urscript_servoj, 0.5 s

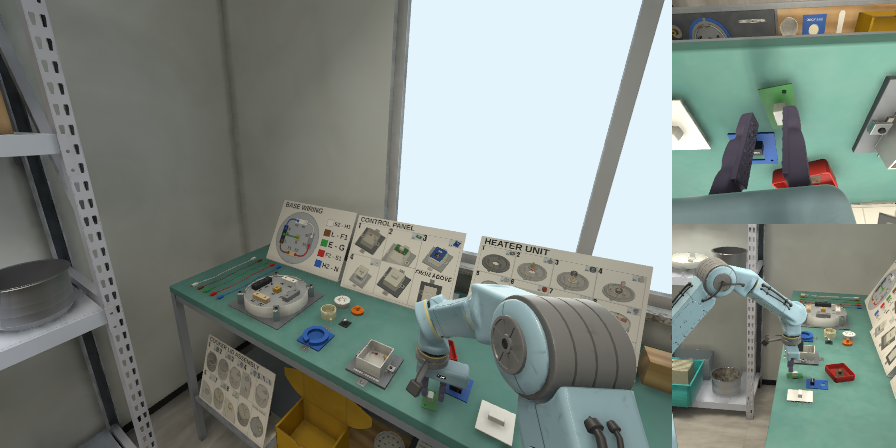R joints -7 37 7 91 -22 61 11, 603 112 898, 0 0 -100, 21 98 0, 24. Torso joints 442. Base. Camera 31 204 1474, 93 20 -31, 21 -98 0
servoj([-0.1204, 0.6444, 0.1246, 1.5821, -0.3796, 1.0721, 0.1980])
rq_move(170)
set_torso([0.442])
set_base([0.000, 0.000, 0.0000])

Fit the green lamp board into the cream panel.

servoj([-0.1170, 0.6745, 0.1214, 1.5424, -0.3844, 1.0849, 0.1872])
